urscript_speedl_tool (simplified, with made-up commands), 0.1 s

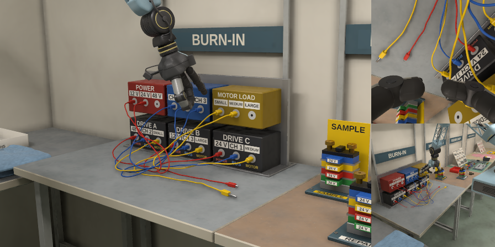R 8 248 1467, 33 94 2, 19 -9 98, 19, tips 0 -22 158, 30 125 157, 0 20 160, -30 125 157. Camera 1330, -1 20 98, 100 3 0

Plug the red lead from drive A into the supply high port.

speedl(in_tool([-0.207, -0.098, 0.073, 0.19, -0.05, 0.55]), a=5)
rq_move(225)
set_thumb([0.000, 0.000, 0.000])
set_index([0.000, 0.000, 0.000])
set_middle([0.000, 0.000, 0.000])
set_ring([0.000, 0.000, 0.000])
